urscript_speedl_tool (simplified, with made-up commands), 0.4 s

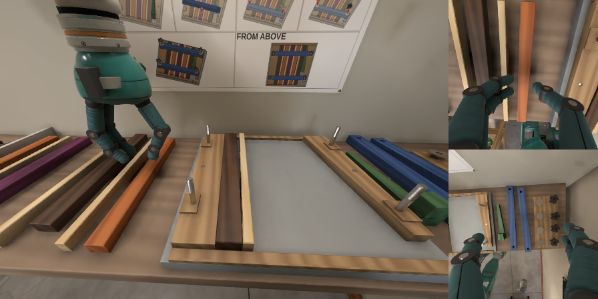R 399 -44 181, 1 97 26, 100 0 -5, 126, tips 0 -75 146, 12 74 147, -12 74 147. L -149 146 217, -3 100 1, 100 3 -4, 30, tips 0 24 146, 12 -23 147, -12 -23 147. Base. Head 9 33. Camera 211, 0 55 84, 100 0 0

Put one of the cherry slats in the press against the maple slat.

right: speedl(in_tool([0.000, 0.000, 0.000, 0.00, 0.00, 0.00]), a=5)
right: rq_move(0)
right: set_thumb([0.000, 0.000, 0.000])
right: set_index([0.000, 0.000, 0.000])
right: set_middle([0.000, 0.000, 0.000])
left: speedl(in_tool([0.000, 0.001, 0.042, 0.00, 0.00, 0.00]), a=5)
left: rq_move(195)
left: set_thumb([0.000, 0.000, 0.000])
left: set_index([0.000, 0.000, 0.000])
left: set_middle([0.000, 0.000, 0.000])
set_base([0.000, 0.000, 0.000])
set_head([0.00, 0.00])
